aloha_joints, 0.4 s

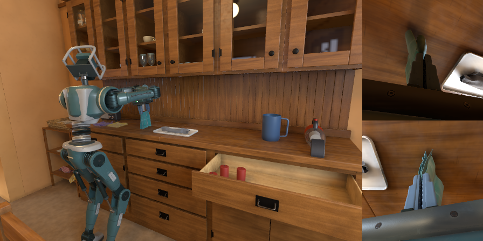R joints 96 28 -89 99 -90 97 -119, 461 -96 335, 8 -9 -99, -17 98 -10, 3. L joints 94 -14 -83 28 90 -91 -127, 582 -76 336, 2 -11 -99, 17 -98 11, 2. Torso joints 439. Base. Camera -834 -1260 599, 85 50 -20, 50 -86 -3
[1.639, -0.249, -1.443, 0.494, 1.569, -1.596, -2.220, 0.02, 1.684, 0.481, -1.545, 1.729, -1.563, 1.695, -2.075, 0.03, 0.439, 0.000, 0.000, 0.000]

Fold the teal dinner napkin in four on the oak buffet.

[1.639, -0.248, -1.442, 0.495, 1.569, -1.596, -2.220, 0.01, 1.684, 0.481, -1.545, 1.729, -1.563, 1.695, -2.075, 0.02, 0.439, 0.000, 0.000, 0.000]
